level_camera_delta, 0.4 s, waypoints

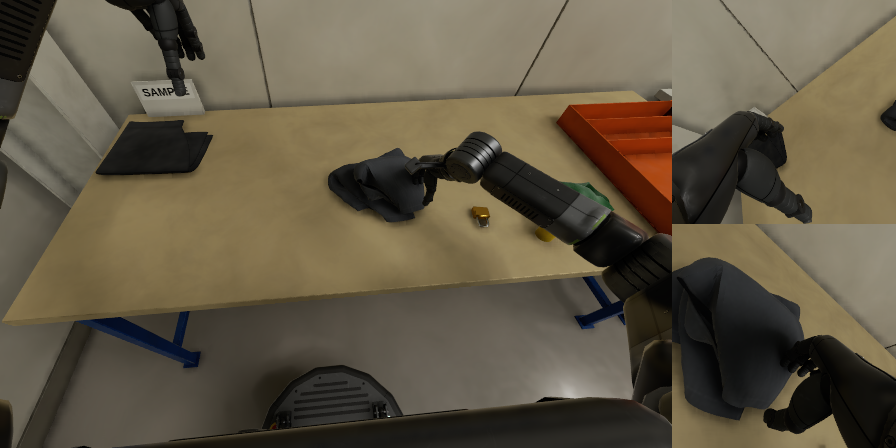R 225 526 491, 0 100 0, -10 0 100, 60, tips 15 10 125, 21 84 125, 4 84 125, -12 85 122, -27 87 109. L -233 206 453, 0 100 0, 9 0 -100, 96, tips 15 12 123, 21 -106 124, 4 -106 125, -13 -107 122, -28 -104 102. Base. Head -5 52. Camera 586, 0 81 59, 100 0 0

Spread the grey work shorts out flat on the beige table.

R500527501500500500500t500500500i500500500m500500500r500500500l500500500 L500500500500500500500 B500500500 E500500
